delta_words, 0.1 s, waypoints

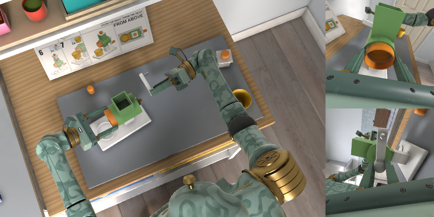R -31 1299 455, -85 1 -53, -24 88 41, 24. L -176 1293 356, 82 26 51, 53 0 -85, 65. Base. Camera 2292, 0 96 29, 100 0 0

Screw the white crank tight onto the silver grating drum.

R left 23 down 2 near 18 tipnear 4 tipright 4 close 24 L up 1 tipaway 0 close 10 B500500500
